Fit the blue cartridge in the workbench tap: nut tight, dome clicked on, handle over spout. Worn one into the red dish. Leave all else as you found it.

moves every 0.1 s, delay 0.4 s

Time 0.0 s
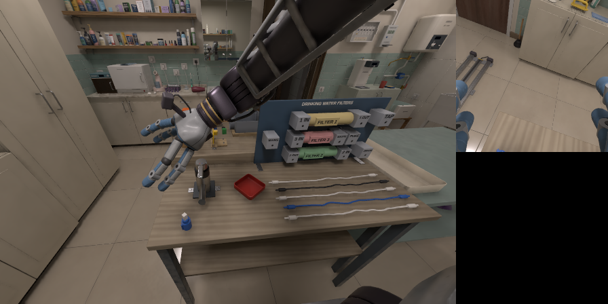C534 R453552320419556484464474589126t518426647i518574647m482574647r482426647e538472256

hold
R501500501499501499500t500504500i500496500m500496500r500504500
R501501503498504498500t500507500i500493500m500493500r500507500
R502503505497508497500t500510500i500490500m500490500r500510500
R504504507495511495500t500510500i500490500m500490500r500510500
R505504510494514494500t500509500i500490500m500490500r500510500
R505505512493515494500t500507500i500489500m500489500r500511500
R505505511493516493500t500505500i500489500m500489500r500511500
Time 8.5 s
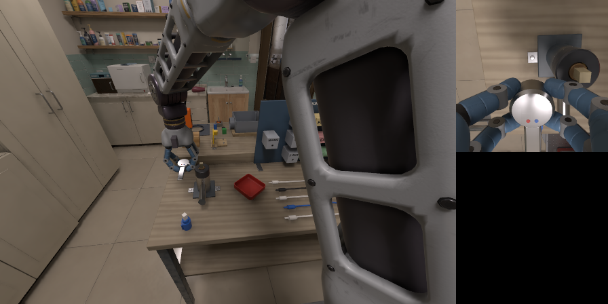C534 R455585352500600500600500509021t520482645i518520645m482518645r482483645e511483286

R487542493t496535477i501448459m501451461r501550461
R489538494i501448459m501451461r501550461
R492529495i501448459m501451461r501550461
R496520498i502448459m502451461r502550461
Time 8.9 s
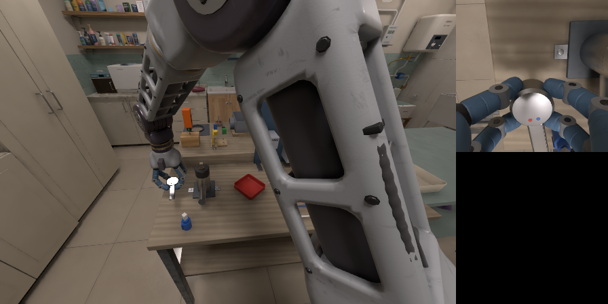C534 R446602347501600500599499511018t521485644i518519645m482517645r482482645e502488290

R499511499i502448459m502451461r502550461
R500506500i502448459m502451461r502550461
Ri502448459m502451461r502550461
Ri502448459m502451461r502550461
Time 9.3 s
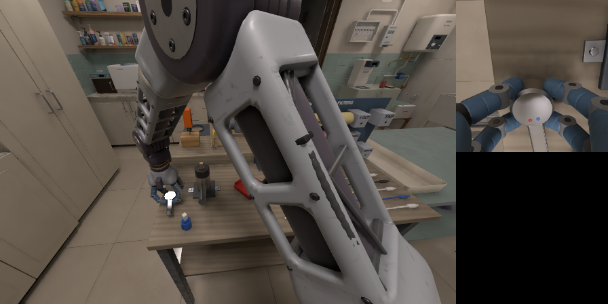C534 R441617345500600500599500511018t521485644i518519645m482517645r482482645e494494295

Ri502448459m502451461r502550461
Rt495534477i502448459m502451461r502550461
Rt497528484i502457473m502459474r502541474
R500500500500499500500t499510496i501483494m501484494r501516494
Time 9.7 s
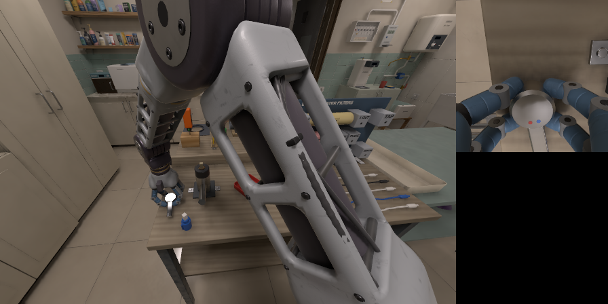C534 R441619345500600500599500510018t521485644i518519645m482517645r482482645e492495296

Rt501500500i500500501m500500501r500500501
Rt500499500m500501500
R500500500i500501500r500500499
Rt499500499i500500499m500501499r500500499
R500499500t499498500i500502499m500502500r500498499
R500495500t498493500i500506499m500507500r500493500
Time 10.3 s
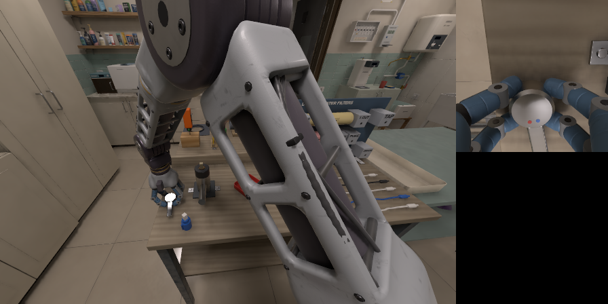C534 R441619345500600500599500511022t523483645i518520646m482518646r482481646e492495296

R500488500t497486501i500512500m500513501r500487500
R503477501t497483501i500514500m500516500r500485500
R506467503t498486502i500513501m500514501r500487501
R512457506t499492501i500507501
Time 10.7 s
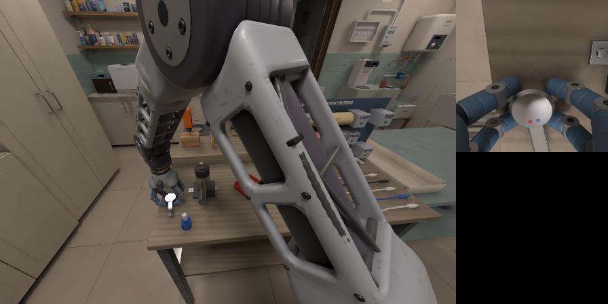C534 R441619345500600500599500511026t522480645i518523646m482521646r482478646e493495296

R516452509m500504500
R519448510i500501500m500501500
R520450511
R523455512
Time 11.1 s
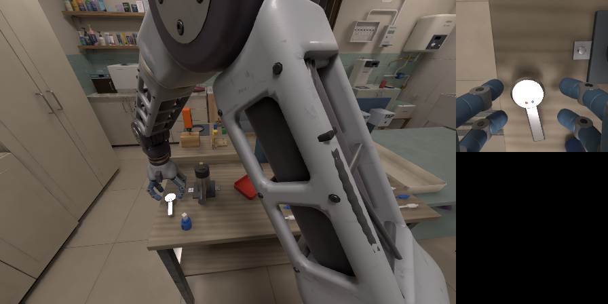C534 R443608345500600500599500511058t519463647i518537646m482537646r482463646e496491293

R526464514
R533482517
R537501520
R533519518500501500500
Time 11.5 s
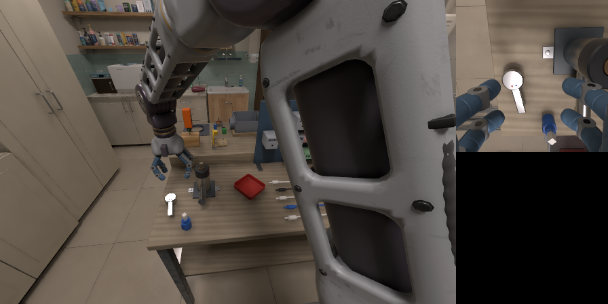C534 R451586350500600500599500511062t518461647i518539647m482539647r482461647e507484287

R525530513
R515533508
R507529503
R502520501
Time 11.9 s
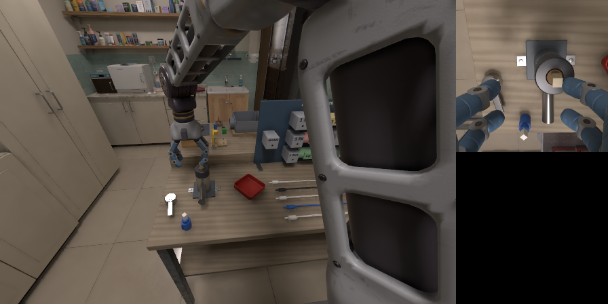C534 R465581357500600500599500511062t518461647i518539647m482539647r482461647e515481286

R500511500
R500505500
hold
R500500500
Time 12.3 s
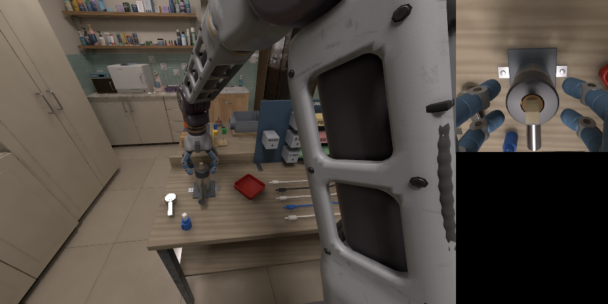C534 R471594360500600500599500511062t518461647i518539647m482539647r482461647e515483291

hold
Rt500502500i500498500m500498500r500502500
Rt500505500i500495500m500495500r500505500
Rt500509500i500491500m500491500r500509500
Rt500511500i500489500m500489500r500511500
Rt500511500i500488500m500488500r500512500
Rt500505499i500492499m500492499r500508499
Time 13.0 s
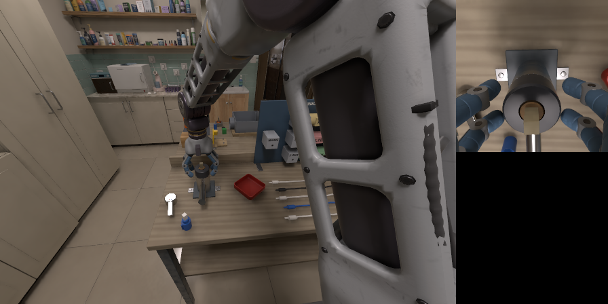C534 R471596360500600500599500511062t518461647i518539647m482539647r482461647e514484292

Rt500521492i500470488m500470489r500530488
Rt500536482i500450471m500451472r500549471
Ri500452473m500453473r500548473
R500497500t499532485i500455476m500456476r500544476
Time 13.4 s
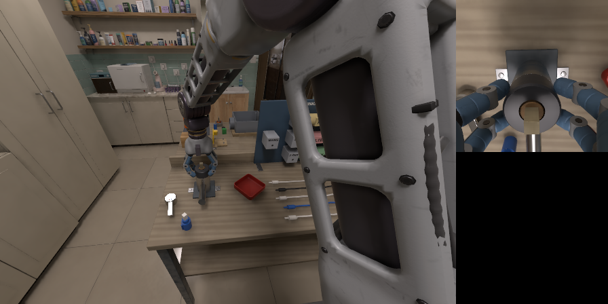C534 R471596360500600500599500511042t518471647i518530647m482529647r482471647e514484292

R500495500t499535483i500451471m500452472r500548472
R500491500t499538479i500447465m500448466r500552466
R500485500t499540477i500445462m500446463r500554463
R500481500t498537480i500447466m500448467r500552467
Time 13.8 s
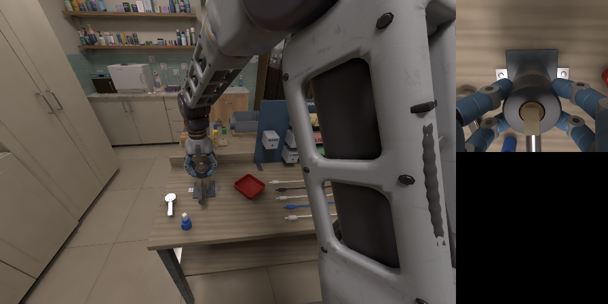C534 R471596360500600500599500511037t520474645i518527646m482526646r482474646e514484292

R500480500t498531485i500453473m500454474r500545474
R500476500t498527488i500457478m500459479r500540479
R500476500t498528488
R500481500
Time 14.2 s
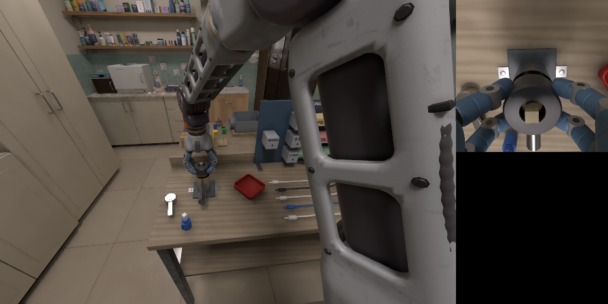C534 R471592360500600500599500511036t520475645i518527646m482526646r482475645e515483291

R500488500t498532485i501452473m501454474r501546474
R499494501t499536482i501448468m501449469r501550469
Rt499540478i501445462m501446463r501553463
R500500500t499537480i501447466m501448466r501551467
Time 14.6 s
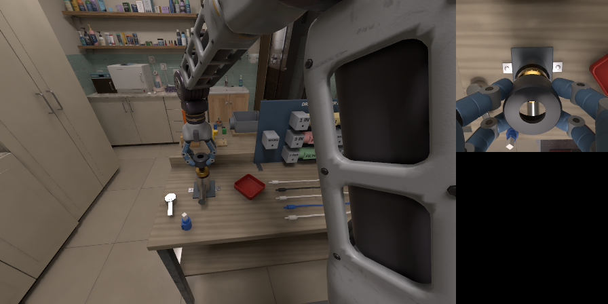C534 R471582360500600500599500510037t520474645i518527646m482526646r482474646e517481288

Rt498532485i501453474m501454474r501545475
R499500500t498528488i501457478m501459479r501540480
R494500502i501457478m501459479r501540480
R486501505i501457478m501458478r501541479
R475503510t498532485i501452473m501454473r501546474
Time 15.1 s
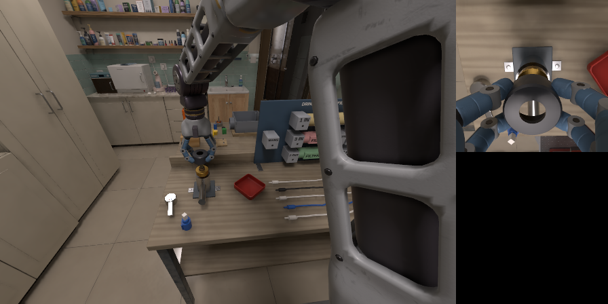C534 R471580360500600500599500510036t520475645i518527646m482526646r482475645e517481287

R466506514t498536482i501448468m501449468r501550469
R465516515t499539478i501445462m501446463r501553464
R468526514i501445462m501446463r501553464
R471534513t499536482i501448468m501450469r501549470
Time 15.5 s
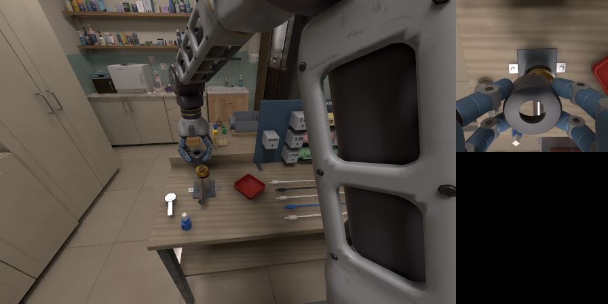C534 R467580362500600500599500510037t520474645i518527646m482526646r482474646e516482288

R473539511t498530486i501454475m501455475r501544476
R478542509t498527489i501457479m501459479r501540480
R482543507t498530487i501455476m501456476r501543477
R486542505t498534484i501450470m501451471r501548472
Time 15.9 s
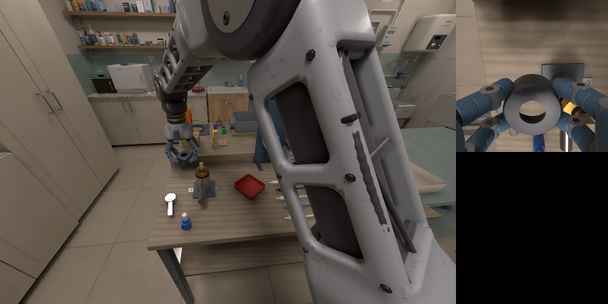C534 R452588368500600500599500510036t520475645i518527646m482526646r482475645e506489297

R491539504t498538480i501446465m501448465r501552466
R495530502t498537480i501447465m501448466r501551467
R498520501t498532485i501453473m501454474r502545475
R499511500t499528488i502457478m502459479r502540480
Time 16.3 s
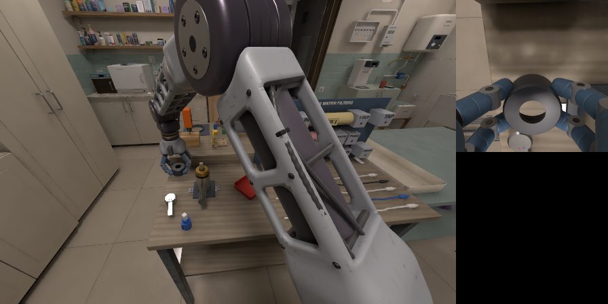C534 R443606372500600500599500510036t520474645i518527646m482526646r482474646e496499306

R500506500i502457478m502458478r502540479
Rt499532485i502452473m502454473r502545474
Rt498536482i501448468m502449468r502550469
Rt498539479i501445462m501446463r501553464
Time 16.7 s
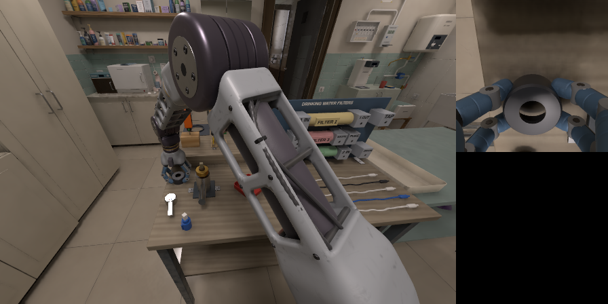C534 R441618372500600500599500511036t519474645i518527646m482526646r482474645e492505310

Rt498537480i502447465m502448466r502551467
Rt499527489i501459480m501460480r501539481
R500500500500499500500t500510497i501485496m501485496r501515496
Rt500499500i500500501m500500501r500500501
hold
R500500501i500500499m500500499r500500499
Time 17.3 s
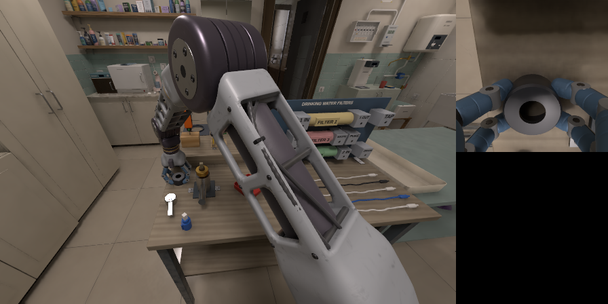C534 R441619372500600500599500511036t519475645i518527646m482526646r482475645e492506311

Rt500500499i500500499m500500499r500501499
R500500500t500498499i500502499m500502499r500499499
R500495500t499493500i500506500m500507500r500493500
R500489500t499489501i500510500m500511500r500488500
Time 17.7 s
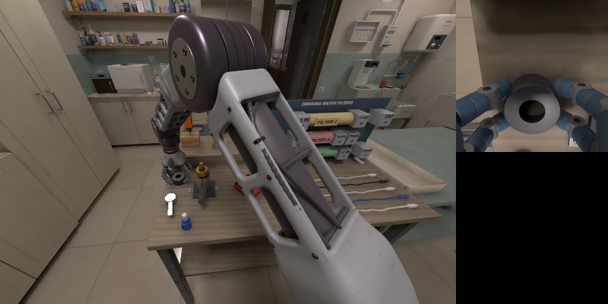C534 R441618372500600500599500511041t520472646i518529647m482528647r482472647e492506311

R502479499500502500500i500508501m500509501
R505471498500505500500t499496501i500504501m500505501r500495501
R510465496500510500500m500501501
R514463494500515500500m500499500
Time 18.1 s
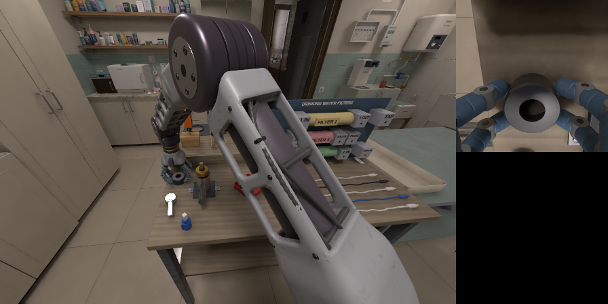C534 R441617373500600500599500511049t519468645i518533646m482532646r482468646e492506310

R517462493500518500500r500501500
R518463492499519500500
R519464492499519500500
R520465492500519499500
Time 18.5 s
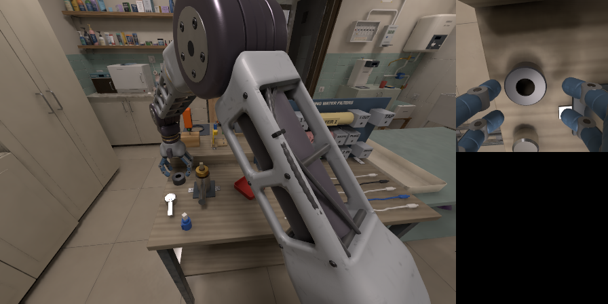C534 R444605371500600500600500501061t518461646i518539647m482539647r482461647e496500306

R525472490500520499500
R529479488499520500500
R531490487499519500500
R530500488500518500500
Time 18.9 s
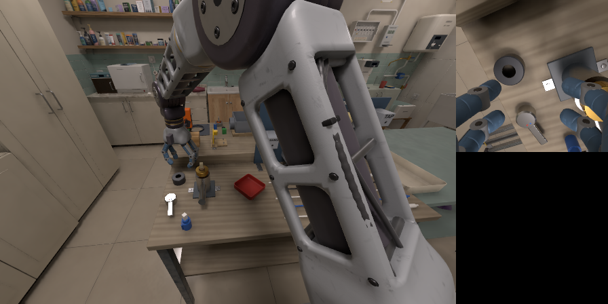C534 R452589368500600500596501473061t518461646i518539647m482538647r482462647e504491299

R524514490500517500500
R516525493500516499500
R509529497500511499500
R504525498500506500500
